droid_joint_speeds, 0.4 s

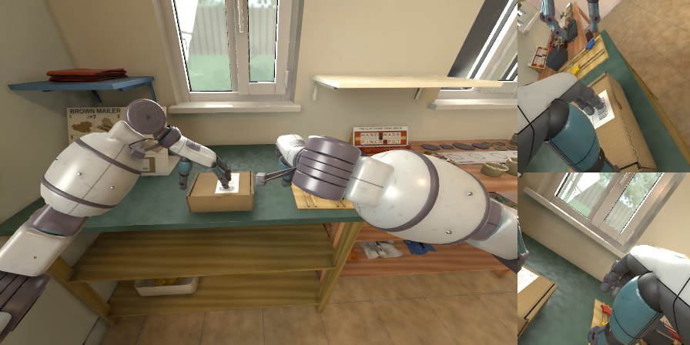R joints 103 46 -61 136 19 -94 70, 713 -103 168, 50 -2 -86, 86 0 50, 60, tips 21 18 153, 30 98 154, 6 99 154. L joints 90 36 -32 102 80 -94 -39, 755 147 95, 16 5 -99, -10 99 4, 116, tips 22 10 153, 30 -126 154, 6 -126 155. Torso joints 274. Base. Head -3 33. Camera 268 -5 444, 84 -5 -54, -5 -100 0

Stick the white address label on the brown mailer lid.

[0.00, 0.00, 0.00, 0.00, 0.00, 0.00, 0.00, 0.49, 0.000, 0.000, 0.000, 0.000, 0.000, 0.000, 0.000, 0.000, 0.000, -0.03, 0.01, -0.01, 0.01, -0.03, 0.02, -0.02, 0.02, 0.000, 0.000, 0.000, 0.000, 0.000, 0.000, 0.000, 0.000, 0.000, 0.000, 0.000, 0.000, 0.000, 0.00, 0.00]
